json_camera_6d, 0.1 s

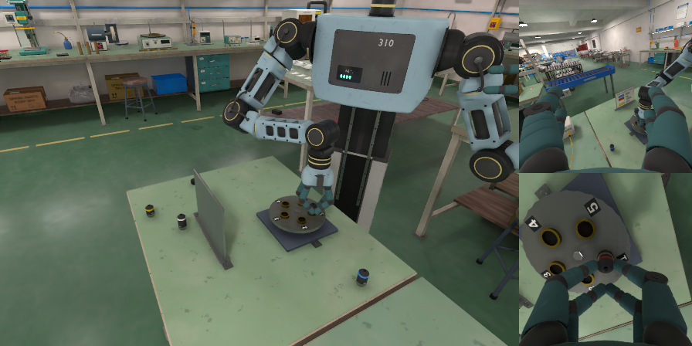R 155 99 849, -2 90 44, 100 3 -3, 18, tips 17 -17 131, 19 17 131, -19 6 127, -19 -5 127. L 449 -153 507, -100 5 1, -1 -37 93, 112, tips 19 66 131, 19 -66 131, -19 -66 131, -19 66 131. Base. Camera 596, 2 -86 -51
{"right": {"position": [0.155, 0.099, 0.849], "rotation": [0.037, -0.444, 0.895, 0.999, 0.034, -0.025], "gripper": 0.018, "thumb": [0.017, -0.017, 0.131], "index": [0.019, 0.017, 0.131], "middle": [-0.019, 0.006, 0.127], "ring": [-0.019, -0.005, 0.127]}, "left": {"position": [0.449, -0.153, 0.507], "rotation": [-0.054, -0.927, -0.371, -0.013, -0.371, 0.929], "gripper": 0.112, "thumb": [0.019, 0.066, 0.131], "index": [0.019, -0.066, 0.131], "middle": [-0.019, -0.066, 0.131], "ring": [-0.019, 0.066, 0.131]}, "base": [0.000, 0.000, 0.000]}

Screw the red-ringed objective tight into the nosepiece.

{"right": {"position": [0.156, 0.099, 0.848], "rotation": [0.039, -0.437, 0.899, 0.999, 0.032, -0.028], "gripper": 0.003, "thumb": [0.018, -0.004, 0.126], "index": [0.019, -0.002, 0.123], "middle": [-0.019, -0.002, 0.123], "ring": [-0.019, 0.003, 0.123]}, "left": {"position": [0.449, -0.153, 0.507], "rotation": [-0.053, -0.928, -0.370, -0.013, -0.370, 0.929], "gripper": 0.112, "thumb": [0.019, 0.066, 0.131], "index": [0.019, -0.066, 0.131], "middle": [-0.019, -0.066, 0.131], "ring": [-0.019, 0.066, 0.131]}, "base": [0.000, 0.000, 0.000]}
